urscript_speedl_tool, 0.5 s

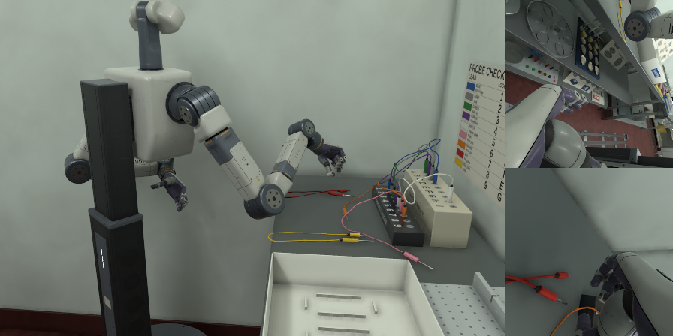R 311 509 1484, 48 82 -32, 54 1 84, 25, tips 16 18 107, 17 73 108, 7 43 74, -10 41 66, -21 39 59. L -299 576 1449, -24 3 -97, -87 -46 20, 96, tips 15 12 123, 21 -106 124, 4 -106 125, -13 -107 122, -28 -104 102. Base. Camera 591, 0 31 95, 100 -1 0

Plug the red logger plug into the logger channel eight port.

speedl(in_tool([0.012, 0.051, 0.002, -0.57, -0.31, -0.57]), a=5) # right
rq_move(228) # right
set_thumb([0.001, 0.008, -0.002]) # right
set_index([0.001, -0.011, -0.005]) # right
set_middle([0.000, 0.000, -0.002]) # right
set_ring([0.000, 0.000, 0.000]) # right
set_little([0.000, 0.000, 0.000]) # right
speedl(in_tool([0.000, 0.000, 0.000, 0.00, 0.00, 0.00]), a=5) # left
rq_move(0) # left
set_thumb([0.000, 0.000, 0.000]) # left
set_index([0.000, 0.000, 0.000]) # left
set_middle([0.000, 0.000, 0.000]) # left
set_ring([0.000, 0.000, 0.000]) # left
set_little([0.000, 0.000, 0.000]) # left
set_base([0.000, 0.000, 0.000])
